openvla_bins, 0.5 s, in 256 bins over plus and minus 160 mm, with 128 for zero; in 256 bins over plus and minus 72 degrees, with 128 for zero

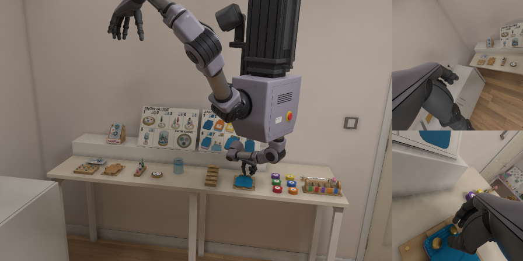R 337 278 2141, -2 95 30, 95 -8 31, 26, tips 15 25 124, 22 67 125, 5 67 125, -11 40 65, -27 38 59. L -235 -340 1198, -2 96 29, 74 21 -64, 96, tips 15 12 123, 26 -105 124, 5 -106 125, -16 -106 122, -40 -102 103. Base. Camera 1783, 2 -96 -29

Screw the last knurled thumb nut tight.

129 74 111 127 127 128 66 128 128 128 128 128 128 128 128 128 128 128 128 128 128 128 128 128 128 128 128 128 255 128 128 128 128 128 128 128 128 128 128 128 128 128 128 128 128 128 128
